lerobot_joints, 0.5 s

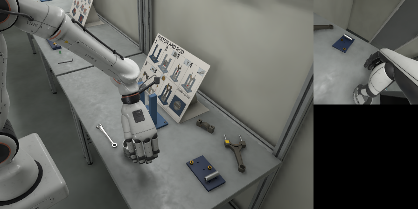R joints 1 13 125 -54 63 114, 490 -113 81, 8 11 -99, -27 -95 -13, 74, tips 21 19 176, 30 114 178, 6 114 178, -18 115 173, -39 118 155. Torso joints 530. Base. Camera 127 -633 778, 49 62 -62, 78 -62 0
{"j1.pos": 1.2, "j2.pos": 13.4, "j3.pos": 124.6, "j4.pos": -54.1, "j5.pos": 63.2, "j6.pos": 113.9, "grip.pos": 54, "thumb_x.pos": 21.2, "thumb_y.pos": 18.6, "thumb_z.pos": 176.3, "index_x.pos": 29.7, "index_y.pos": 113.6, "index_z.pos": 177.6, "middle_x.pos": 5.8, "middle_y.pos": 114.3, "middle_z.pos": 177.7, "ring_x.pos": -17.6, "ring_y.pos": 115.1, "ring_z.pos": 172.7, "little_x.pos": -39.2, "little_y.pos": 117.9, "little_z.pos": 155.3, "t1.pos": 530.0, "forward.pos": 0.0, "left.pos": 0.0, "turn_left.pos": 0.0}

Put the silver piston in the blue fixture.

{"j1.pos": -2.5, "j2.pos": 11.4, "j3.pos": 126.2, "j4.pos": -52.8, "j5.pos": 65.3, "j6.pos": 115.6, "grip.pos": 54, "thumb_x.pos": 20.8, "thumb_y.pos": 19.3, "thumb_z.pos": 176.7, "index_x.pos": 29.7, "index_y.pos": 113.7, "index_z.pos": 177.6, "middle_x.pos": 5.8, "middle_y.pos": 114.5, "middle_z.pos": 177.7, "ring_x.pos": -17.6, "ring_y.pos": 114.9, "ring_z.pos": 172.7, "little_x.pos": -39.2, "little_y.pos": 117.9, "little_z.pos": 155.3, "t1.pos": 530.0, "forward.pos": 0.0, "left.pos": 0.0, "turn_left.pos": 0.0}
